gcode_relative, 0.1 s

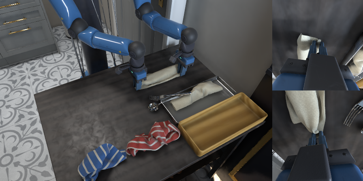R 487 35 14, 0 1 -100, 100 0 0, 12. L 508 287 14, 1 0 -100, 100 -1 1, 13. Base. Camera 1106 -290 790, -58 30 -76, 46 89 -1

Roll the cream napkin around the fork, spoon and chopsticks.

T1 G91 G1 X0.3 Y0.3 Z-1.1 A-0.2 B0.4 C0.1 S9.0
T2 G91 G1 X0.0 Y0.0 Z0.0 A0.0 B0.0 C0.0 S9.8
